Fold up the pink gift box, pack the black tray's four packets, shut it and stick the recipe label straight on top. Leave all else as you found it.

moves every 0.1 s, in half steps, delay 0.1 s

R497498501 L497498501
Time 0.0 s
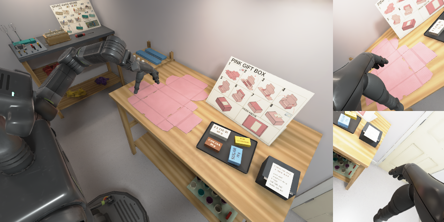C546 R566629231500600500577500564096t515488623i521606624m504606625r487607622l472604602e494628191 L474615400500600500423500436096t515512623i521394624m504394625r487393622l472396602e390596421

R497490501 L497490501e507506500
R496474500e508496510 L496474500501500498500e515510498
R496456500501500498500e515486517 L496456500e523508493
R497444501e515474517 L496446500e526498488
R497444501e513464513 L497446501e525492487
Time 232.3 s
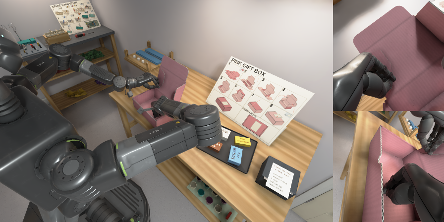C546 R480677411498600507472493596000t512550621i520546624m503549624r488551622l473553610e523592326 L482652449564572528434569470000t511457620i523453625m503451625r487449622l472447609e367599437

Rt503508496i501497499m501498500 L454498488500516500500t499502500
Rt501499499i502501501m500500501 L432496492500522500500
Rt500496500i500505502m500502502 L426496501501526499500t500501500
Rt500496500i501505502 L440498513501524499500
Rt500497500m499502502 L460500520500520500500
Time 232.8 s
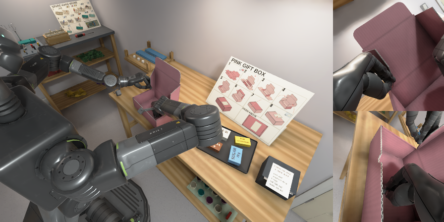C546 R481677411499600507471493596000t513546621i522545624m503549624r488551622l473553610e523592326 L468652447568571517431570482000t510459620i522455624m503449626r487449622l472447609e347603437

Rt499498500i502506502 L477498522500514500500
Rt499498500 L484496521501514499500e457574479
Rt499498500i503507502m499503503 L479496511500514506500e455594472
Rt499498500m499504503 L466492499498516517500i500497501m501501499e456576471
L462480479498518523500e467528483
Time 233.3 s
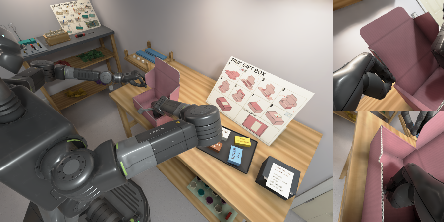C546 R481677412499600507471493596000t512545620i522543623m503548623r488551622l473553610e523592326 L461651450566575508426566491000t510459620i522454624m503449625r487449622l472447609e337620432

Rt498498500i504509503 L465472468500522524500e474492495
Rm498505504 L475480471500518521500m500502500
Rt498497500 L488488486
Lt501499500m500502499
Ri504509503m498506504 Li500498501
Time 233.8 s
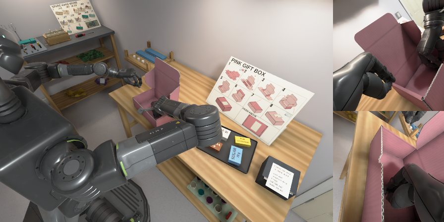C546 R481677411499600507471493596000t512545620i523544623m502548623r488551622l473553610e523592326 L455648445556583501417556499000t510459620i522454624m503449626r487449622l472447609e333617431

Rt499497500 Li500499501
hold
hold
L503498497
Rt498497501m498507505 L504498496
L504498496
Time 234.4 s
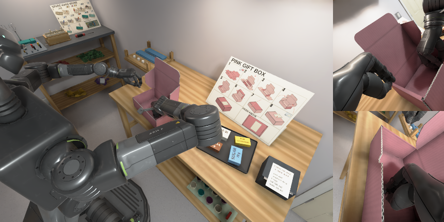C546 R481677411499600507471493596000t512544619i523544623m502548623r488551622l473553610e523592326 L455648445556583501417556499000t511458620i521453624m503449625r487449622l472447609e333617431

Rm497507505
hold
hold
Rt499497500 L507486493499494504500t501500501i501498501m500501500r500499500l500499500e502482504
L511472483499486507500t501506502i501493502m500495500r500494500l499494501e503466508
L513458477499482507500t501513502i501486502m500489501r500490500l499488500e506468508
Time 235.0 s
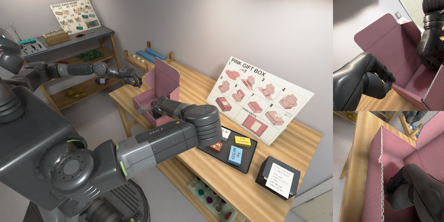C546 R480677411499600507471493596000t512544619i523544623m502548623r488551622l473553610e523592326 L456646444555584501416555497000t511458621i522452625m503449626r487449622l472446609e333614432

L513458474499478507500t501516501i500485501m500485500r500486500l500486500e509490505
L517446470496472510500t501511501i500486501r500489500
L521432465496464513500t501505501i499492499r500493500l501494500
L524422465496460513500t502501501m501498500
L527416468498462514500
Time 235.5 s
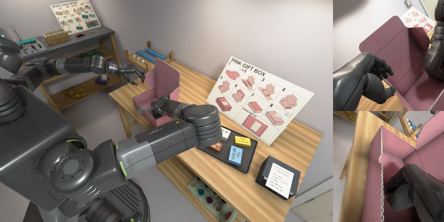C546 R480677411499600507471493596000t512543619i523544623m502548623r488551622l473553610e523592326 L459633436546588512415547476026t513475623i522434626m503433626r487433622l473431610e341613435

L530404479495470517500
L532390489494476519500
L532384494490480520500e592406509
L537392501490482520500t501499501
L553420522488488522500
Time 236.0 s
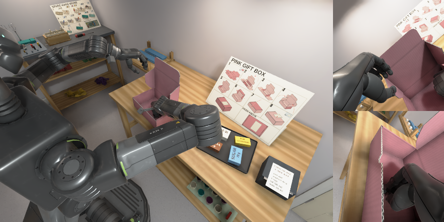C546 R480677411499600507471493596000t512543619i523544624m502548623r488551622l473553610e523592326 L466608432529595515418533454026t514474624i521433625m504433626r487432622l473430610e363595438

L573454545487492523500
L586478563487496523500
Rt499498501 L588492567487500523500
L569518552486500525500
L545540533484500526500
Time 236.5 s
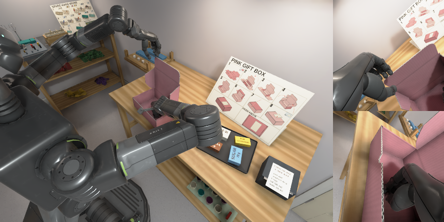C546 R480677411499600507471493596000t512543619i523544624m502548623r488551622l473553610e523592326 L483599444508600504415509447025t515473625i521433625m504433626r487432622l473430610e389585430

L521548516489500517500
L506544508
L497542503
L497538500
L500522500
